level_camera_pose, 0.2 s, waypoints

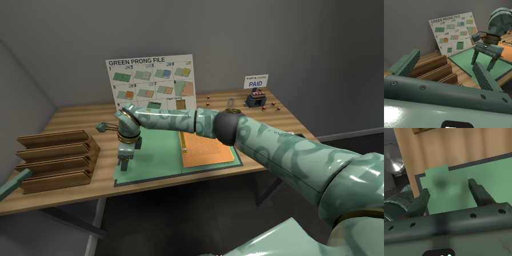R -256 492 318, -36 93 -6, -18 0 98, 81. L -453 313 189, 33 7 94, 88 35 -33, 110. Base. Head -22 46. Camera 546, 0 72 70, 100 0 0
R436623330464593494482500598081 L387578297533507594588535467110 B500500500 E500500

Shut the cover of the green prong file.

R424623322463593493483500599078 B500501500
